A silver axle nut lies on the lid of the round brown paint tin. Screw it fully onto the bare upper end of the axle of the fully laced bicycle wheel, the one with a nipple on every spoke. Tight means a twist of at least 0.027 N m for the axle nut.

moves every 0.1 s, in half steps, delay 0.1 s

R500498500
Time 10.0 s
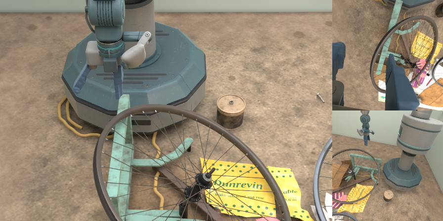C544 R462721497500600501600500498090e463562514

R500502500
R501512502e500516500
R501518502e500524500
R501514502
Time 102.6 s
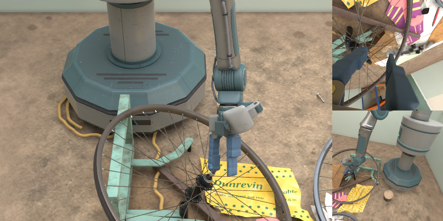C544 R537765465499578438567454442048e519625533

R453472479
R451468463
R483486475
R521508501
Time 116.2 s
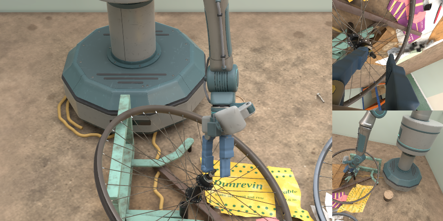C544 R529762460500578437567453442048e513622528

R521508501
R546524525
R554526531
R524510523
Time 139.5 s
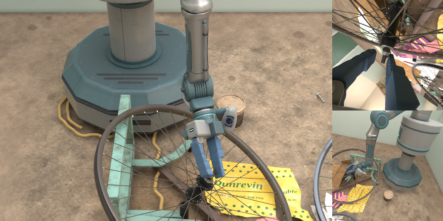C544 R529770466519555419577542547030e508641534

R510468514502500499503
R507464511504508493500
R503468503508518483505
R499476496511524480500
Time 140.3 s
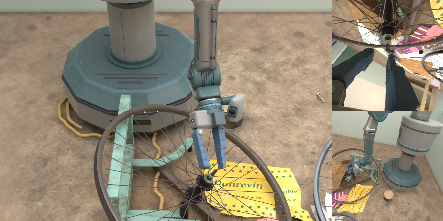C544 R530761467512561422594518529039e514628531

R496492493511526479500
R496490493511526479500
R498490492509526479503
R496492493509526479500
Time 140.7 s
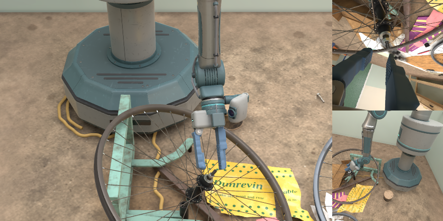C544 R529760465507565425599501510042e515624530

R498492494509526477500
R498490494509526477500
R498490494509526479503
R498490494509526479500
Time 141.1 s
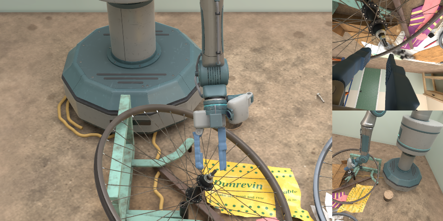C544 R529758464504569428598485490045e515621529

R501490496509526479500
R501490498509526479500
R501490498509526477503
R501490498507526478500
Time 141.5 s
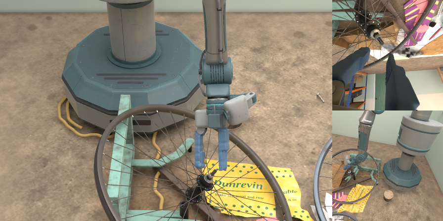C544 R529757463501574432590470470048e516618528

R501490498507526480500
R503492497509526479500
R501494496509526479500
R498500494507524480500
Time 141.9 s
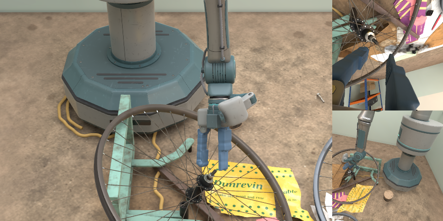C544 R530756462500577437577459450048e515615527

R497506495506522482503
R488516493503514489500
R483524492
R486516495
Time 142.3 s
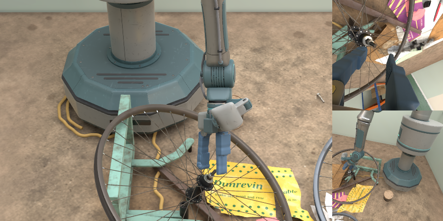C544 R528760460500579439567454441051e513619527

R496502499500500500500
hold
hold
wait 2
R513504503
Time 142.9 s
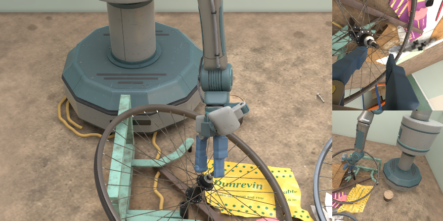C544 R527761460500579439567455441051e512619527

R526512506
R529514509
R524510512
R523510517
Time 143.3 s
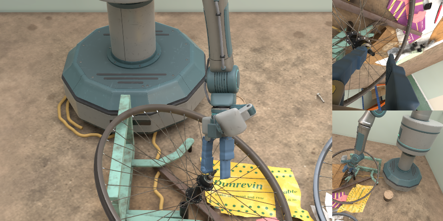C544 R533763461500579439567455441049e515623530

R521514517
R522518519
R517516518
R494496510
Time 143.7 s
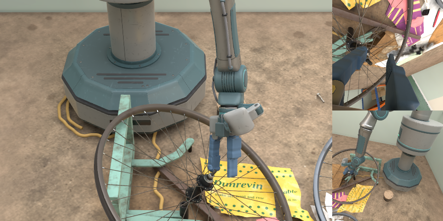C544 R537766465499579439567455441051e518626533

R471478499
R453470477
R449470462
R478484473
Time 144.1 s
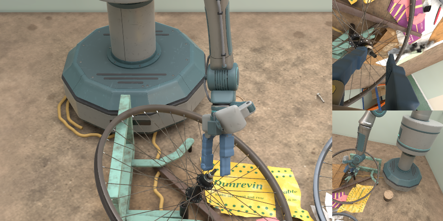C544 R529762461500579439567454441051e513621528

R514504496
R527512509
R526512514
R525512516
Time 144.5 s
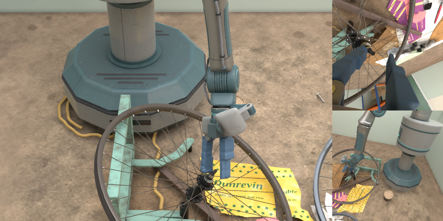C544 R533763461500579439567455441049e515623530

R523514517
R522520519
R517518518
R495502512
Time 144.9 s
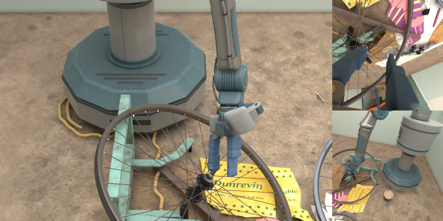C544 R537766465499580439567456441051e518626533

R473478499
R453468477
R449470462
R480486472
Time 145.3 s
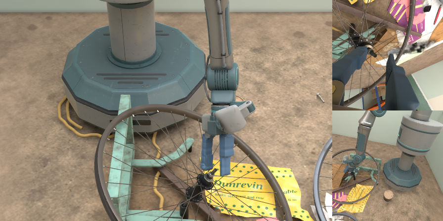C544 R529762461500579439567455441051e513620528

R513504495
R527510509
R526512514
R527512516
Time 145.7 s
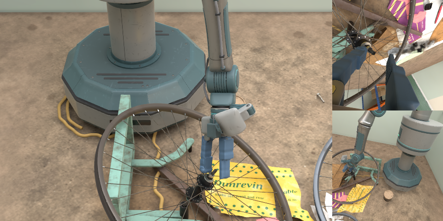C544 R533763461499579439567455441050e515623530

R525514516
R523518519
R519518518
R497500511
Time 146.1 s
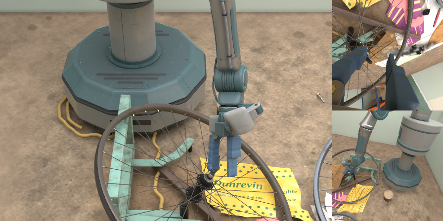C544 R537766465499579439567456441051e519626533

R471480501
R453468477
R448468460
R465478470
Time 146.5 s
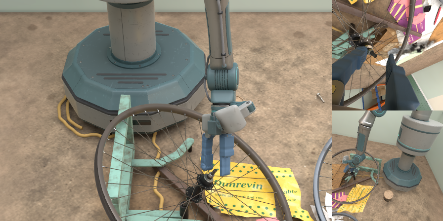C544 R529761461500579439567455441051e513620528

R487490489
hold
hold
R514504507
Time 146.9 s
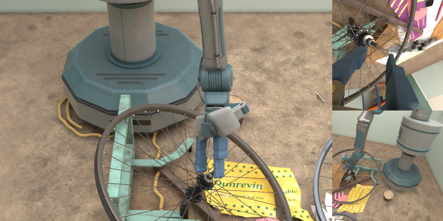C544 R527761459500579439567455441051e512620527

R528512511
R531514515
R526512514
R522512515
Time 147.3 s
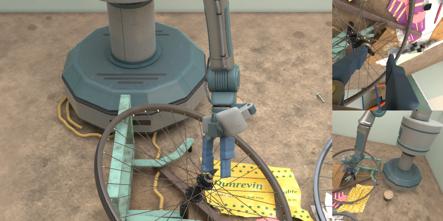C544 R533763462500579439567455441049e516623530

R521516517
R522520519
R519516516
R496504509
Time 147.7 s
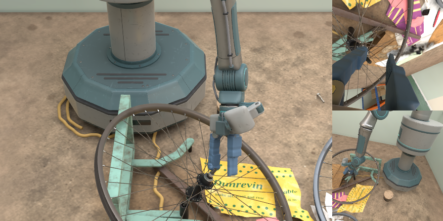C544 R537766466499579439567456441051e519626533

R471480499
R453468477
R449470462
R478486471
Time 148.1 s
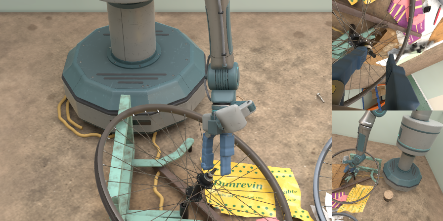C544 R529762462500579439567455441051e514621528

R513504495
R527510509
R529512515
R527514516
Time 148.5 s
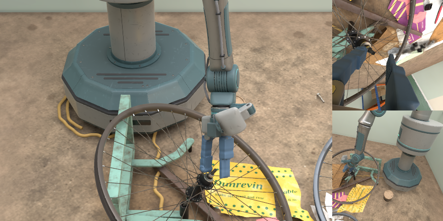C544 R533763462500579439567455441050e516623530

R523516519
R523520519
R519518518
R497504511
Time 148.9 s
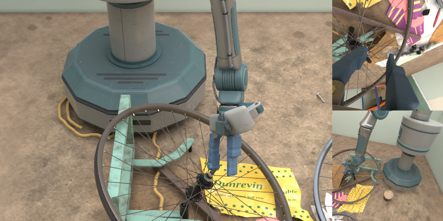C544 R537766466499580439568456441051e519626533

R471480499
R455468477
R448468460
R465478470
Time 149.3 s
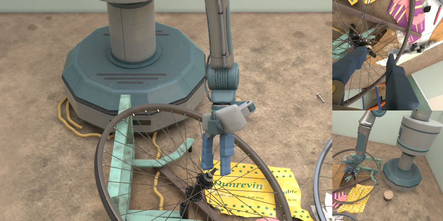C544 R529761461500579439567455441051e514620528

hold
hold
hold
R508482508
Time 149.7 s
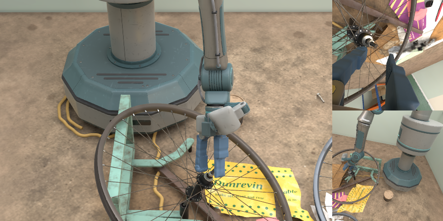C544 R528761460500579439567455441051e513620527

R517470516499496502500
R514470513496486507500
R504480507495476514497
R499488502496470518500
